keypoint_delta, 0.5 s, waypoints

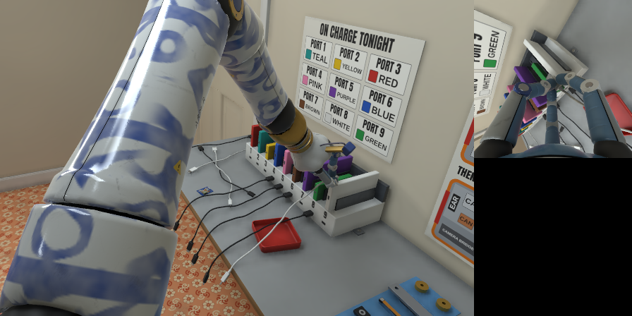R 235 418 708, 61 71 34, -62 70 -35, 5, tips 0 -2 143, 14 6 146, -14 5 146. Base. Camera 1367, 2 47 88, 100 -4 0

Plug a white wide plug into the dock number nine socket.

R522509516501501494507495498i492498497m510500496 B500500500
